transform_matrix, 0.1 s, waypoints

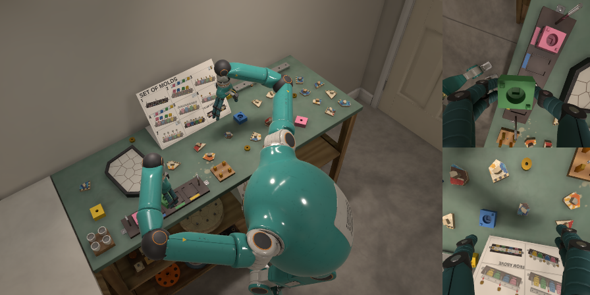R 335 -485 160, 0 0 -100, 50 86 0, 126, tips 0 -75 146, 12 74 147, -12 74 147. L 482 38 143, 0 1 -100, 87 -48 0, 50, tips 0 33 145, 12 -34 147, -12 -34 146. Base. Camera 31 731 1354, 18 -62 -76, -98 -19 -7
right matrix: -0.865 0.503 -0.003 0.335 0.503 0.865 -0.002 -0.485 0.002 -0.003 -1.000 0.160; gripper: 0.126; thumb: 0.000 -0.075 0.146; index: 0.012 0.074 0.147; middle: -0.012 0.074 0.147
left matrix: 0.484 0.875 0.001 0.482 0.875 -0.484 0.006 0.038 0.006 -0.002 -1.000 0.143; gripper: 0.050; thumb: 0.000 0.033 0.145; index: 0.012 -0.034 0.147; middle: -0.012 -0.034 0.146
base: 0.000 0.000 0.000

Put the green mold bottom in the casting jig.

right matrix: -0.865 0.502 -0.002 0.335 0.502 0.865 -0.005 -0.485 -0.001 -0.006 -1.000 0.160
left matrix: 0.537 0.844 0.000 0.484 0.844 -0.537 0.006 0.008 0.005 -0.003 -1.000 0.144; gripper: 0.035; thumb: 0.000 0.008 0.137; index: 0.012 -0.012 0.142; middle: -0.012 -0.012 0.141
